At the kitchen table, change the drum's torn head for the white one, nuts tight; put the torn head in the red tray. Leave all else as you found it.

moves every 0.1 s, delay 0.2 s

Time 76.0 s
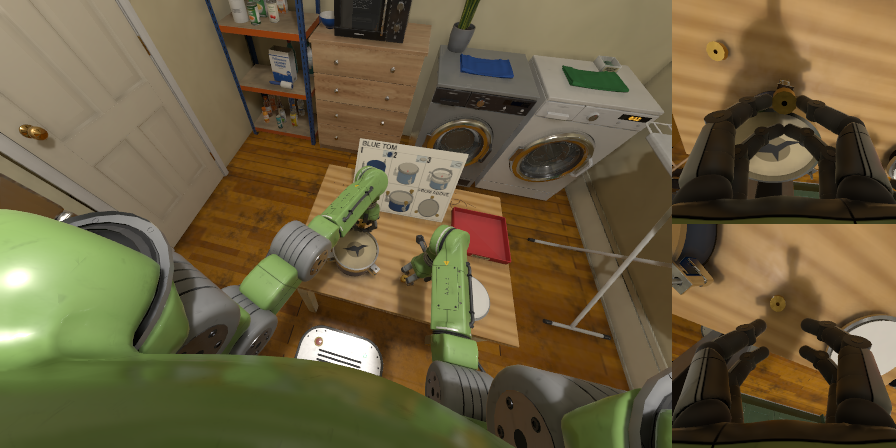C559 R569686311500600500597500522037t519473646i518527647m482526647r482473647e551616236 L525685360500600500599500483025t518520646i518479647m482493643r482508643e482605298

L493500503500547500500t500505500i500496500m500492501r500508501
L492500505501555500500i500496500m500487503r500512503
L493499506501559500500t500502500m500486503r500512503
L495499507500559500500m500490502r500509502
L497499508500560501500m500494501r500506501
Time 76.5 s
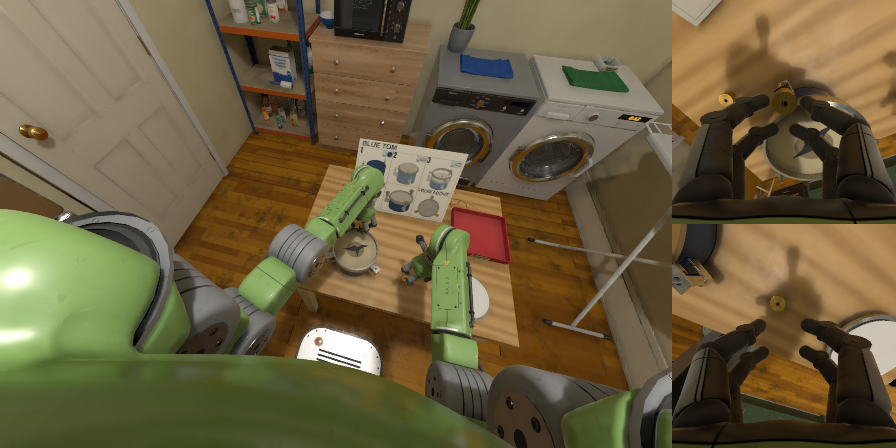C559 R569686311500600500597500522037t519473646i518527647m482526647r482473647e551616236 L522685362500600500551500414034t518525646i518475647m482482645r482519645e480608298

L499500508501560500500
L501499508501560500500m500498501r500502501
L503499507501559500500
L505499506500559500500
L506499505500559500500
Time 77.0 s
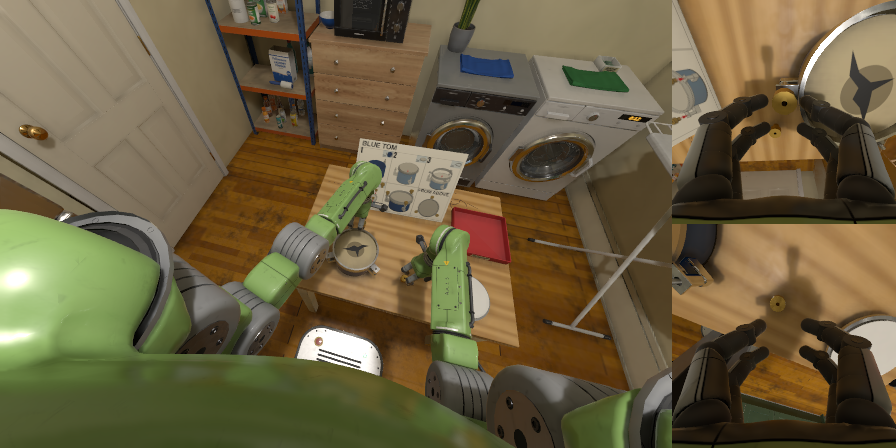C559 R569686311500600500597500522037t519473646i518527647m482526647r482473647e551616236 L522685367501600501446501416034t518525646i518474647m482475647r482525646e481610301

L507499504501560500500
L508499502501560500500
L508499499501559500500
L508499497500559500500
L508499496500560500500
